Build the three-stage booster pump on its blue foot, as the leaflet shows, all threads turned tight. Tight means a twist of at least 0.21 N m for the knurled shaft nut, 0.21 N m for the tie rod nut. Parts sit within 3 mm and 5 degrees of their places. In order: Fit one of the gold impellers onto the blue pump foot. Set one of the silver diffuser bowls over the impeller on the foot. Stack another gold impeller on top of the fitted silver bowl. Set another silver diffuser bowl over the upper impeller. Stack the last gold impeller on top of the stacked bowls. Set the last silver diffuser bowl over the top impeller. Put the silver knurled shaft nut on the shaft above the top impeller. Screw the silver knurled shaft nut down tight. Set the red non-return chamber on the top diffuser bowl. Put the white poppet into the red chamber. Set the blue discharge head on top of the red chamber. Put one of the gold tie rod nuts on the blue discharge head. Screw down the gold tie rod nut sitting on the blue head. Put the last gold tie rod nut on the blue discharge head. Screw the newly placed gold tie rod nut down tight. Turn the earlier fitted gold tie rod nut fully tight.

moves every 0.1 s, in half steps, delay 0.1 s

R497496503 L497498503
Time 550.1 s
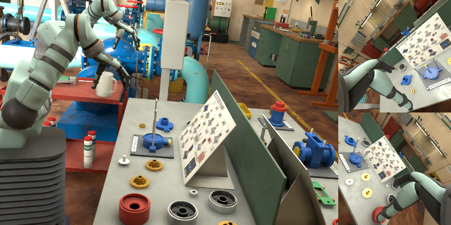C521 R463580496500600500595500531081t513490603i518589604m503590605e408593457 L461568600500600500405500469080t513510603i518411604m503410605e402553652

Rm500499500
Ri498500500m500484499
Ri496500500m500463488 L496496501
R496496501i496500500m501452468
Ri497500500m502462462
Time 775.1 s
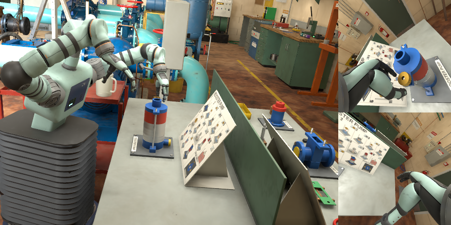C521 R467587519500600500589500454081t513477596i518600597m503601598e390579495 L504621603499600500447500585023t513486604i513436605m506464562e479587696

L449494501t501500500
L451496478
L460496460i503510500
L480496457i503514500
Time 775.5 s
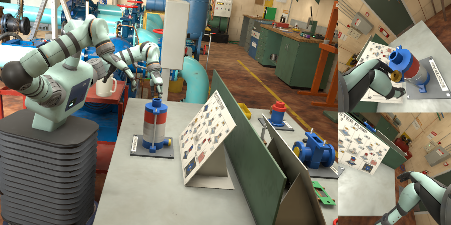C521 R467587519500600500589500454081t513477596i518600597m503601598e389579495 L496621604500600500447500585027t512484605i510426605m506464562e478585698

L513496466
L539498481i500501500
L549500503i499496500
L549502522i499489501
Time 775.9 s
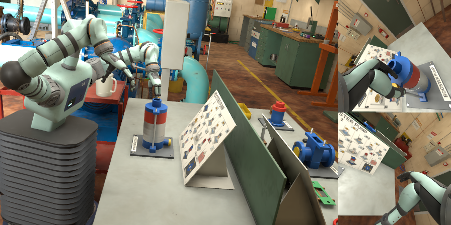C521 R466586519500600500589500454081t513477596i518600597m503601598e389579495 L495621597500600500447500585018t513484605i514444605m506464562e480585690

L535500539
L514500548t492491499i500499500
L483498540
L459496526t499498500
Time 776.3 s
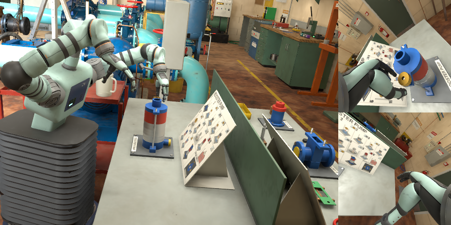C521 R467587519500600500589500454081t513477596i518600597m503601598e390579495 L504621603499600500447500585023t513486605i513436605m506464562e479587696

L449494501
L450496477t501501500
L460496458i503510500e507486461
L483496460i503515500e507488461
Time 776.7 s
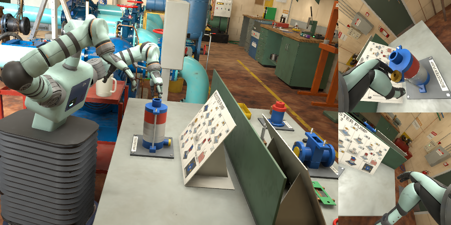C521 R467587519500600500589500454081t513477596i518600597m503601598e389579495 L496621604500600500447500585027t512484604i511426605m506464562e478585698

L514496489i501506500e506502482
L537498516i500501500e507518505
L529500520i499498500
hold
